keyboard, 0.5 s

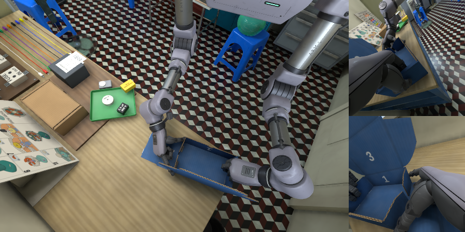R 59 681 158, 77 56 -30, -40 6 -91, 95, tips 9 -30 113, 27 120 117, 5 40 64, -11 38 58, -27 35 57. L 264 666 103, -3 100 0, 91 3 -41, 5, tips 15 -38 122, 22 -59 123, 5 -58 123, -12 -43 54, -28 -40 50. Base. Camera 1506, 5 89 45, 100 -6 0

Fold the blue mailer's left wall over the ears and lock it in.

R> x3 L> d1 f3 k1 l2 x5 thumb 0 1 1 index 0 -1 1 middle 0 -1 1
